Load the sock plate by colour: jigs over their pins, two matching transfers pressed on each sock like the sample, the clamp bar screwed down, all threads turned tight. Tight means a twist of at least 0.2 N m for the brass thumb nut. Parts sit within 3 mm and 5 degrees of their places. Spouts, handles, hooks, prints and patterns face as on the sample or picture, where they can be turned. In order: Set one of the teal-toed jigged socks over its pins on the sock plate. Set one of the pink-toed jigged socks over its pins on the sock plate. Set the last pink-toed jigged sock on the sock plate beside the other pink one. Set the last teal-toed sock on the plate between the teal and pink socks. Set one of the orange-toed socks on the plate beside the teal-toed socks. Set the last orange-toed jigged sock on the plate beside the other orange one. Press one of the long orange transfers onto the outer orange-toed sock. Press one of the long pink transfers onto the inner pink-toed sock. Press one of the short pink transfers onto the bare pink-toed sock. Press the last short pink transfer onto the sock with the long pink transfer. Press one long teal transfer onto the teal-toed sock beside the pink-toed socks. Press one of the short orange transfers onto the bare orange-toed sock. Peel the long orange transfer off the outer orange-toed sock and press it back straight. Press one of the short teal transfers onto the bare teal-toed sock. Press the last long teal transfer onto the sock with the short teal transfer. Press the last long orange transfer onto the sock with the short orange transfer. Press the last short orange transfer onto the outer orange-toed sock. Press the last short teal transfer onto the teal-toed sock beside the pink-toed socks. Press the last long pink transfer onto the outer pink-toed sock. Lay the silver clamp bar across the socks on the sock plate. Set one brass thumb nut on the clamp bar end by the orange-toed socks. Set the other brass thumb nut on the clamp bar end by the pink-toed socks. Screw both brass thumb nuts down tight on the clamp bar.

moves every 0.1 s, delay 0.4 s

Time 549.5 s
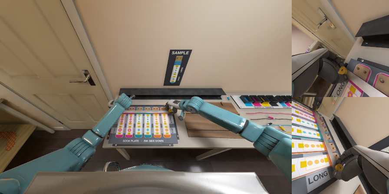C550 R543649342497600504432495573022t516528624i524564625m506565626e607580273 L447648343495600502595505470024t515474624i524435625m506436626e441603270 E500550

R499500500500541500500t501509497i500497499m500494498 L499500500500541500500t500489497
R499499501501549500500t502510497i500496499 L499500500500549500500e447503478
R499499501501555500500t502512497m499493498 L499500500500554500500
R499499501501557500500i499496499 L499500499500556500500
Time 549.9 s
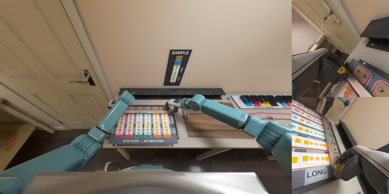C550 R543648343497600503433495575020t515528624i523563625m507564625e607581272 L448648343495600502595505468020t516471624i523437625m507436625e439604269 E500550

R499499501501557500500i499496499 L499500499500557500500e440477491
R499499501500557499500 L499500500500557499500
R499499500500555499500e442508517 L499500500499555499500
R499498500500551499500 L499500499499551499500
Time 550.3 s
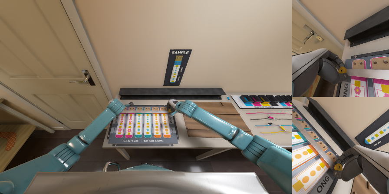C550 R543648343499600505493495600019t515529624i524562625m507564625e597595265 L448648343497600504555505417019t516471624i523438625m506437625e419605261 E500550

R499498500500548499500t501508498i499497499m500495498 L499500499500547499500t499492498i500503499m500504499
R499499500500544499500t500502500i500499500m500499500 L499500500500542499500t500498500i500501500m500501500
R499499500500536499500t500499500i500501500m500501500e465486520 L498499501500535499500t500501500i500499500m500499500
R499498500500517500500t500499500i500501500m500501500 L499499501500517499500t500502500i500499500
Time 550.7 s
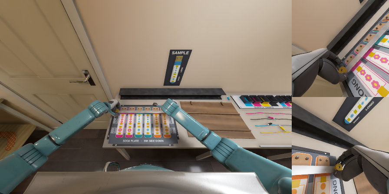C550 R544648343503600504567495574018t515529624i524563625m506563625e574603268 L448648343500600505477505403019t516471624i523438625m506437625e397594260 E500550

R499499500500497500500t500498500i500502500m500502500 L500500500500498499500t500502500i500498500m500498500
R500499499500478500500t500497500i500502500 L501500499500479500500t500502500i500498500m500497500e502513486
R500500499500465500500t500497500i500503500m500503500 L501500499500465500500t500503500i499497500m500497500
R500501499500456500500t500498500m500502499 L501500500500456500500t500501500
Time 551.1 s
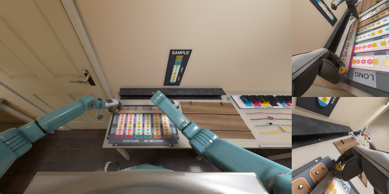C550 R544648343505600501598495521021t514528624i524564625m506565626e556599275 L448648343503600503426505433021t517472624i524436626m505436625e390582268 E500550

R501501499500451500500i500502500m500502499 L501499501500450500500
R501500500500447500500t501499500i500502500e559495485 L500499501501446501500t499500500i500498500m500498500
R501500500500445500500 L500499501501444501500t499501500i501498500m501498500
R501500500500445500500 L501500501501444501500
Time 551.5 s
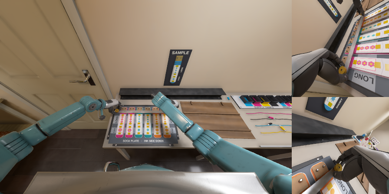C550 R543648343504600503586495551027t514525624i524567625m506568626e568603270 L448648343503600504450505413027t516475624i523433626m505433625e393589262 E500550

R501500500499445501500i500499500m501500500e552471499 L501500500500444501500t499500500i501502500m501501500
R500500501499446501500t500504500i500496500m501496500 L501500500500445501500t499496500i500506500m500505500
R501500501499448501500 L501500501500447501500
R501500501500452501500i500496500m500496500 L502500500499452501500t500499500i500506500m500505500
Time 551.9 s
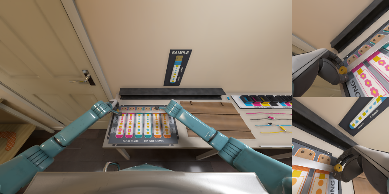C550 R543648343502600505526494597029t515525624i524569625m506569625e592598265 L448648343499600505525505403029t516475624i523431626m506431625e412603259 E500550

R502498502500459502500t500503500i500496500m500496500 L502499500499459501500i500501500m501500500
R502498503500472501500t500503500i500496500m500501500 L501499501500471500500t501495499i500502499m500501499
R501498503500490501500t500502500i499500500m500499500 L501500501500490500500t502489497i499504498m500503498
R500499502500509501500t499508498i499498499m500497499 L500500500500509500500t502487497i499506498m499505498e490503497
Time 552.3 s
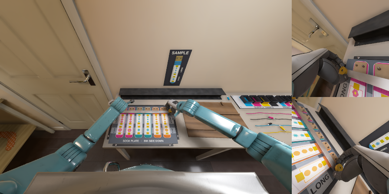C550 R543649342499600504458496591024t515527624i524566625m507567625e604588268 L447648343496600504581505442024t515474624i524436626m506434625e431606264 E500550

R500499501500525500500t499512496i499496498m499494498e496519486 L500500499500525501500
R500500501500535500500t499508498i500498499m499497499 L499500500500535500500
R499499502500544500500t500509498i500497499m500495498 L499500500500544500500t500489497i499506498
R500499502500552500500 L499500500500552500500e444500477
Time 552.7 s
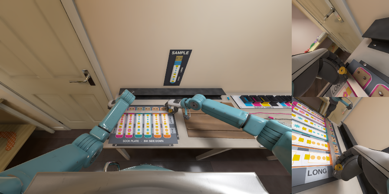C550 R543648342496600503426495567021t517528624i524563625m507566625e608579274 L448648343495600501598505479021t515473624i524438625m507436624e444603270 E500550

R500499502501556499500t501510497i499496499m500494498 L499500500500556500500
R500499502501557499500t501511497i499496499 L499500499500557500500
R500499501501556499500m499493498 L499500500500557500500e440474495
R501499501500555499500t501512497i499495499e442513513 L500500500500557499500
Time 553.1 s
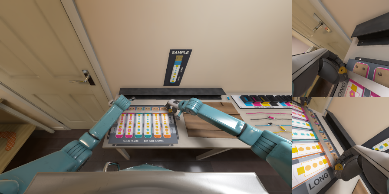C550 R543648343498600504472496596018t515530624i524562624m506565625e600593265 L448648343496600504572506431020t516472624i524438625m506437624e424606261 E500550

R500499501500552499500e447503520 L500500499499553499500t499489497
R500499500500549499500 L499500499500550499500
R500499500500545499500t501506499i500498500m500496499 L499500500500546499500t499495499i500503499m500502499
R500499500500541499500t500500499i500501500m501500500 L498499500500541499500t501500500i500501500m500501500
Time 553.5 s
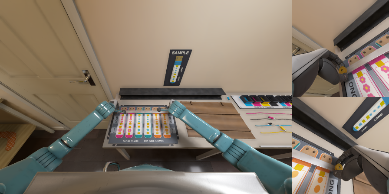C550 R543648343501600505542495591018t515530624i524562625m506564625e583602265 L448648343499600505509505401019t516472624i524438625m506438624e406600258 E500550

R500499499500530499500t500499500m500501500 L498499501500530499500t501501500i500499500m500499500
R500499499500515500500t500498500i500502500m500502500 L499499501500515499500t501502500i500499500m500499500
Rt500498500i500502499m499502499 L500499500500505499500t500503500i500498500m500498500
Rt500497500i500503500m500502500 Lm500497500
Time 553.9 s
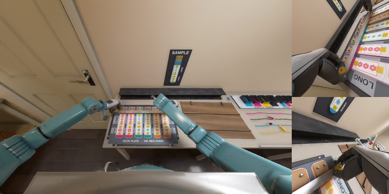C550 R543648343504600502594495533019t515530624i524562625m506565626e557600275 L448648343503600504435504424020t515472624i524437625m506437624e390583267 E500550

Rt500497500i500503500m500503500 Lt500501500i499499500m500498500
R500500500500499500500m500502500 L501500500500499500500
R500500500500496500500i500502500 L501500500500496500500
R500500500500490500500t500499500i500502500 L501500499500491500500i500497500m500498500
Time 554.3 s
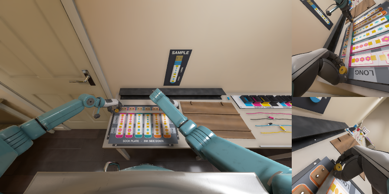C550 R543648343505600501599495513023t515528624i524564625m506567626e554598277 L447648343504600503421505438024t516474624i524435625m506436624e391581269 E500550

R500500500500478500500i500502500e524508490 L500500499500479500500t500501501m500497501e502514485
R500500499500466500500 L500500499500466501500
R501500499500457500500 L501500499500457501500
R501500499500451500500 L501499501501451500500
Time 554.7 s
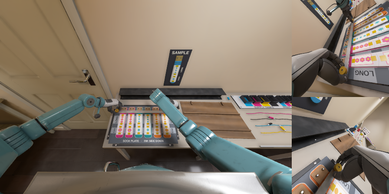C550 R543648343505600501599495516028t515525624i524567625m506569625e554599276 L448648343504600503423505437026t516475624i523434625m506434624e391581269 E500550

R501501500500447500500e559496484 L500500501501446500500i500499500
R500501500500445500500 L500500501501444501500
R501500500500445501500 L501499501500444501500
R501499500499445501500m500499500e553472499 L501500501500444501500t500498500
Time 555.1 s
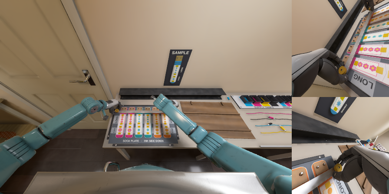C550 R543648343504600504577495564030t515525624i524569625m506569625e573603268 L448648343502600504464504407030t515476625i523431625m506431625e396593260 E500550

R501499501499446501500t500504500i500496500m500495500 L501500500500445501500t500494500i500505500m500505500
R500500501499448501500 L501500500500447501500t500494500
R501500501500452501500i500496500m500495500 L501500500499451501500t500499500i500505500m500505500
R502499502500458502500t500503500i500496500m500500499 L501500500499458501500i500505500m500504500
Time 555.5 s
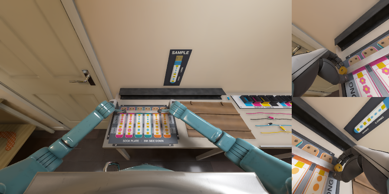C550 R543648343501600505518495598030t515524624i524569625m506569625e591598265 L448648343499600505533505406031t515476625i523430625m506431625e413603258 E500550

R502498503500470502500t500499500i500498500m500499499 L501500501500469501500t501494498i500501499m500501499
R500498503500488501500t500503499m500497499e502487510 L501500500500488500500t501489497i500502499m500502498
R499499501500506500500t501509498i499498499m500495499 L501499499500507500500t501485496i499504498m500504498
R499500499500523500500t501507498i499499499m500496499e496519485 L499499499500524500500m500505498e475507487
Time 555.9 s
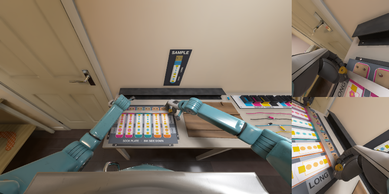C550 R543648342498600504445496584023t515528624i524565625m506566626e606584270 L447648343496600503589505455023t515473625i523435625m506436625e437605266 E500550

R499500499500534500500t501505499m500498500 L499499500500534500500t501488497i499506498
R499499500500544500500t502506499m500498499 L499499500500544500500
R498499501501552500500t502507499i500497500m500496499 L499500500500551500500
R499499501501556500500t502508498i500497499m500495498 L499499500500555500500e439494481
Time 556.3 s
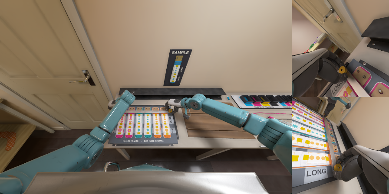C550 R543648343496600503429495570021t515528624i524563625m506564625e608578274 L448648343495600501597505475020t515470624i524435625m506436625e443603269 E500550

R499499501501557500500t502510498i500496499 L499499500500557500500
R499499501501557499500t502511497i499496499m500494498 L499500500500557499500
R499499501500557499500 L500499500500557499500
R499499500500554499500t503512497i499495499m500493498e443505519 L500499500500554499500
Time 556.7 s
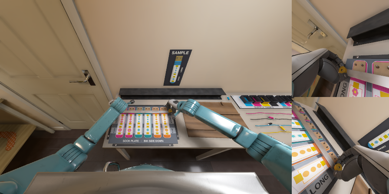C550 R543648343499600505490495599020t514529624i524564625m506564625e596596265 L448648343497600504558505419019t516470624i523436625m506437624e419606259 E500550

R499499500500550499500 L500500500500550499500
R499499500500546499500t501506499i500497500m500496499 L500499500500546499500t500494498i500503499m500502499
R499499501500543499500t500501500i499500500m500500499 L499499500500542499500t500499500i500501500m500501500
R499499500500531499500t500499500i500501500m500501500e470487518 L499499501500530499500t500501500i500499500m500499500
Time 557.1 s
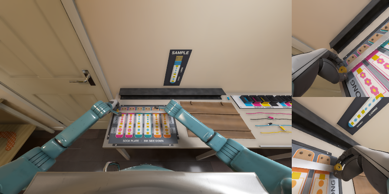C550 R544648343502600504557495582019t514529624i524563625m506563625e578603266 L448648343499600505491505400019t516470624i524436625m506437624e402598258 E500550

R499499499500512500500t500498500i500502500m500502500 L500499500500511499500t500502500i500498500m500499500
R500499499500492500500t501498500i500502500m500501500 L501499499500491499500t500502500i500498500m500497500
R500500499500474500500t501497500i500503500m500502500 L501500498500474500500t500502500i500497500m500497500e503515483
R500500499500462500500m500502500 L502500499500463500500t500502500m500497500
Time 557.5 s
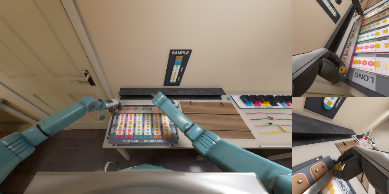C550 R544648343505600501596495529020t514529624i524564625m507564625e558600274 L448648343502600504431504428020t516471624i524435625m506437624e391584266 E500550

R500500499500454500500m500502499 L502500500500454500500t500503500i500499500m500497500
R501501500500449500500m500502499e556501482 L501499501501448500500
R501501500500447500500i500501500 L499499501501445501500i500499500
R501500499500445501500m500501500 L499499501501444501500
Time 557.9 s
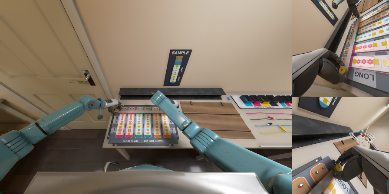C550 R543648343505600502594495534025t514526624i524566625m507567626e560601274 L448648343503600504435505424025t516473624i524433625m506434625e392585265 E500550

R500500500500444501500i500501500e557477495 L500500501500443501500
R501500500499445501500t500502500i500497500m500498500 L500500500500443501500t499497500i500502500m501501500
R501500501499447501500t500504500i500495500m500496500 L501499500500446501500t499495500i500504500m501504500
R501499501500449501500i500495500 L501500500500448501500
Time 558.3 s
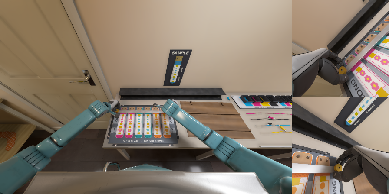C550 R543648343503600505548494587029t515525624i524568625m507569625e582602266 L448648343500600505501505400029t516476624i524431625m506431625e404599257 E500550

R502499502500454501500t500504500i500495500m500496500 L501500500500453501500t500496500i500504500m500504500e547490526
R502499503500461501500t500504500m500501500 L501499500500460501500t501501500i500504501m500504501
R502498504500478501500 L500499501500476501500
R501498503500496501500t500503499m500499499 L500500500499495501500t501496499i499500500m499500500
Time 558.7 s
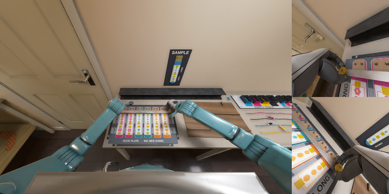C550 R543648342499600504471496595026t515526624i524566625m507568625e602590266 L447648343497600504572505431027t515474624i524432625m507432625e429607261 E500550

R500499502500514500500t500508498i499496499m500495499 L500500499499514500500t501490498i499501499m499502498
R500500502500528500500t500513496i499494498m499493498e494522483 L500501499500529500500t501486497i499503498m499504497
R499500501500538500500t500509497i499495498m500496499 L499500499500538500500i500505498m500505498
R500499501500547500500 L499500500500547500500t500488497i500506498m500506498
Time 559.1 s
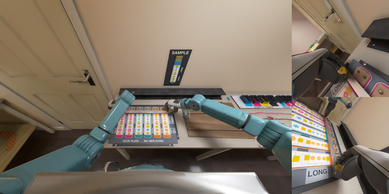C550 R543648342496600503426495567021t516528625i524562626m507567625e608579274 L448648343495600502598505479022t515474625i524437626m507436626e444603270 E500550

R500499502501554500500t501509498m500496499 L498500500500553500500t499488497e441500478
R500499502501557500500t501511497m499495498 L498500500500556500500
R501499502501557499500i499495498 L499500500500557500500i499504499
R501499501500556499500t502512497i499494498m500494498e443519509 L499500500500557499500
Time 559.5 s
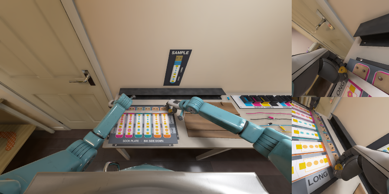C550 R543648342498600504452496588018t515530624i524561625m506565624e605586268 L448648343495600503585505447019t516470624i523437625m506436625e436606264 E500550

R501499501500555499500 L499500500500555499500
R500499500500551499500e447501520 L499500500500552499500
R500499500500548499500t501510498i499495499 L499500500500549499500t498490497i499504499m500504499
R500499500500544499500t500504499i499498499m500498499 L499500500500544499500t500496499i500501500m500502500
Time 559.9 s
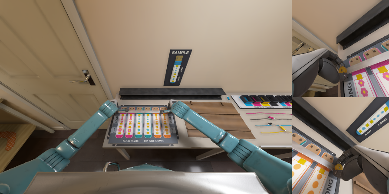C550 R543648343500600505529495596018t515530624i524561625m506565624e588601264 L448648343498600505523505403019t516471624i524438625m506437625e412603257 E500550

R500499500500539499500t500499500i500500499m499500500 L498500501500539499500t501500500i500499500m500499500
R500499499500525499500t500499500i500501500m500501500 L499499501501526499500t501501500i500499500
Rt500498500i500501500m500501500 L499499501501511499500t500502500i500498500m500498500
Rt500498500i500502500m500502500 Lt499502500i500498500m500497500
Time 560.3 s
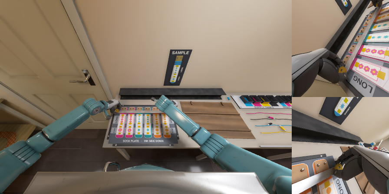C550 R543648343504600503587495550018t516530624i524561625m507565625e565602271 L448648343502600504450504414019t516470624i524437625m506437625e394590262 E500550

R500500500500500500500t500496500i500503500m500503500 Lt499503500i500496500m500496500
Lt499503500
Rm500500499
R500500500500498500500t500499500i500503500m500500499 L501500500500499500500t499501500m500499500
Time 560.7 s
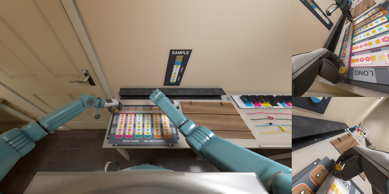C550 R543648343505600501599494514022t516528624i524564625m507567625e554598276 L448648343504600504421505438023t517473624i524435625m506435625e392583268 E500550

R499500500500495500500m500501500 L501500499500496500500i500499500
R500500500500487500500t499499500m500501501 L501501499499487500500
R500500500500473500500e529509489 L500501499499473500500e503515483
R501500500500461501500 L501501499500462500500m500499500
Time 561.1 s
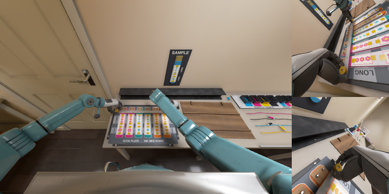C550 R543648343505600501599494514028t516525624i524566625m507569625e554598276 L448648343504600504421505438029t516476624i524432625m506431625e392583268 E500550

R501500499499453501500i499501500 L501500500501454500500
R500500499499449500500 L501499501501448500500
R500501500500447500500e559493485 L500499501501445501500
R501501500500445501500 L500499501500444501500
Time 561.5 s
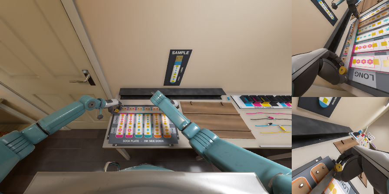C550 R543648343505600502594494534030t515524624i524569625m507570625e560601274 L448648343503600503435504424030t516476624i524431625m506431625e392586265 E500550

R501500500500444501500 L500500500500444501500
R500499501500445501500t500503500i500498500m500497500 L501501500500444501500t499497500i500502500m500502500e561514513
R500499501500447501500t500505500i500496500m500495500 L501501499500446501500t499495500i500504500m500505500e552502524
R501500501499449501500i500496500m500495500 L501499500500448501500t500495500
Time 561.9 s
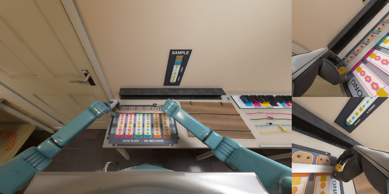C550 R543648343503600504539495592030t515524624i523570625m507569625e588600266 L448648343500600505511505401031t516476624i524431625m506430625e411603256 E500550

R502500502499454501500t500504500i500496500m500495500 L501499500499454501500t500498500i500504500m500505500
R502499503500461501500t500501500i500496500m500499500 L501500501499460501500t500500499i500504500m500505500
R502498503501477501500t499500500i500498500e505480516 L501500501500476501500t500498499i500499500m501500500
R501498503500496501500t499506499m500497499 L501500500500495500500t501493498i500501499m500501499
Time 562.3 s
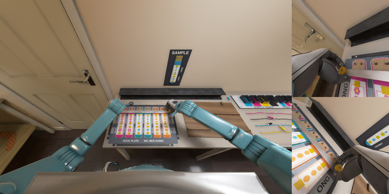C550 R543648343499600505471495595026t515526624i523568625m507567625e602591266 L448648343497600504572505431027t515474625i524432625m506432625e428606261 E500550

R500499502500514501500t499511497i500498499m500494498e498510492 L500500499500515500500t502489498i499502499m500502498e484505492
R499499501500528500500t500514496i500496498m499494497 L499500499500529500500t501493499i500502500
R499499501500538500500e486531479 L499500500500538500500
R499499502500548500500t502511497m499494497 L499500500500547500500t499493498i500503499
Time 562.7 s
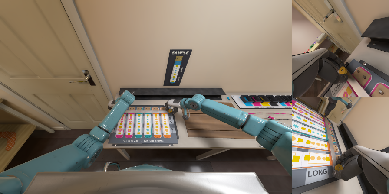C550 R543648342497600504425495566023t516527625i523564625m507565626e608578274 L448648343495600502598505480022t514473624i524436625m506436625e444603270 E500550

R500499503501554500500i499498500 L499500500500554500500t499491498i499504499m500503499
R500499502501557500500t502511497m500493498 L499500500500556500500t499490497
R500499502501557499500e447528501 L499500500500556500500t499489497i499504499m500504499
R500499502501557499500i499496499m500492498 L499500500500557499500t499488497i499505499
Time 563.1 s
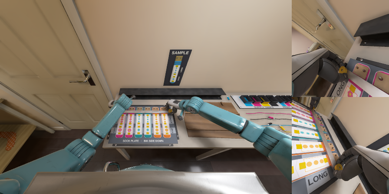C550 R543649342498600504459496591018t515530624i524562624m506564625e602590266 L448648343496600503580505441020t516471624i524436625m506437624e429606262 E500550

R500499501500556499500t501511497e442510516 L500500500499556499500
R500499501500552499500 L500500500500552499500i499506498m500505499
R500499500500548499500t500510498m500493498e450495521 L500500500500549499500t499490498i500505499m500504499
R500499500500544499500t500504499i500499500m500497499 L499500500500544499500t500496499i500502499m500502499
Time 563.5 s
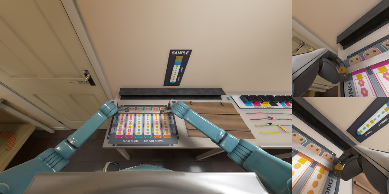C550 R543648343500600504528496596018t516530624i523563625m506564625e588600265 L448648343498600505523505403019t516471624i524436625m506437624e411603257 E500550

R500499500500539499500t500499500i500501500m500501500 L499500500500539499500t501500500i500499500m500499500
R499499499500523500500t500499500 L500500500500526499500t500501500i500498500m500498500
R499499499500503500500t500498500i500502500m500502500 Lt500502500i500498500m500497500
R500500499500481500500i500502500m500502499 L501499499t499502500i500498500m500497500
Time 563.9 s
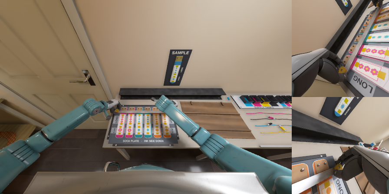C550 R543648343504600503590495543018t516530624i523562625m506564626e561601273 L448648343502600504443504418019t515471624i524436625m506437625e392586265 E500550

R500500499500463500500t500496500i500503500m500503499e538511484 Lt500503500i500497500m500497500
R500500499500452500500t500497500i500503500
R501501500499447500500m500502500 Lt500502500m500498500
R500501500499444500500i500502500e561495484 Li500499500
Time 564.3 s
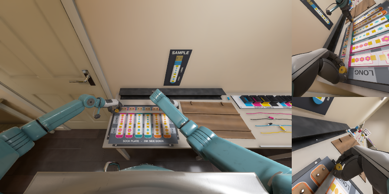C550 R543648343505600501598495519022t516529624i523564625m506567626e555599276 L448648343504600503421505438023t516472624i524434625m506435625e391583268 E500550

R500500499500444500500t499499500 Lm500499500
R500500499500444501500
R500500500500444501500t499501500i500499500m500498500e552471499 Lm500499501
R501499501500445501500t500504500i500496500m500495500
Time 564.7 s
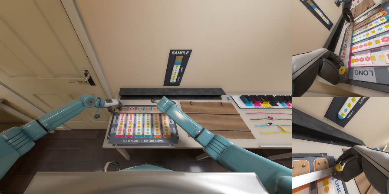C550 R543648343504600504568495573028t516525624i523568625m506569625e574603268 L448648343504600503421505438028t516475624i524431625m506432625e391583269 E500550

R501500500499447501500m500495500 L500501500500501500500
R501499501499453501500t500504500i500496500m500495500
R502498502500460502500t500501500i500496500m500499500 L500500500
R502498503500473502500t500502499i501500500m500498499
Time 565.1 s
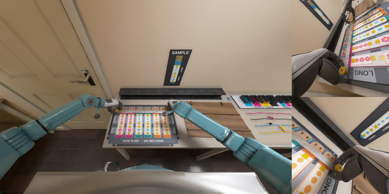C550 R543648343500600505484495599028t515525624i523568625m506569625e601591266 L448648343504600503422505438030t516475624i524431625m506431625e391583269 E500550

R501498503501492501500t500507498i500499499m500496498
R499499501500510500500t500512497i499497499m500494498
R499500500500526500500t500513497i499496499m500495498e495520484
R499500501500536500500m499494498
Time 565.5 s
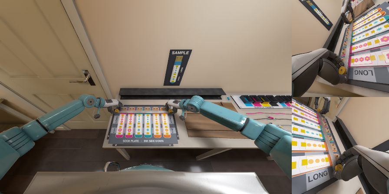C550 R543648342497600503428496570022t516527624i523563625m506565626e608579274 L448648343504600503421505439030t516475624i524431625m506430626e391583269 E500550

R499499501500545500500t502512497i500497499m499493498
R499499502501553500500t502512497
R500499502501557500500
R500499501501557500500
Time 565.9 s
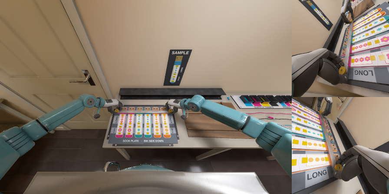C550 R543649343497600503438496578019t515529624i523562624m507564625e607582271 L448648343504600503421505439030t516475624i524431625m506430626e391583269 E500550

R500499501501557499500
R499499501501557499500e441512515
R499499500500557499500
R499499500500555499500t500509498m500494498e443494524
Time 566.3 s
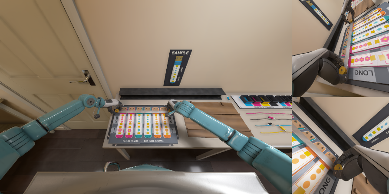C550 R543648343500600504504496600018t516529624i523561624m506564625e595597265 L448648343504600503421505439030t516475624i524431625m506430626e391583269 E500550

R499499500500549499500t500503499i500499500m500498499
R499499500500540499500t500499500i500501500m500501500
R499499499500524500500t500499500 L500500500
Rt500498500i500502500m500501500
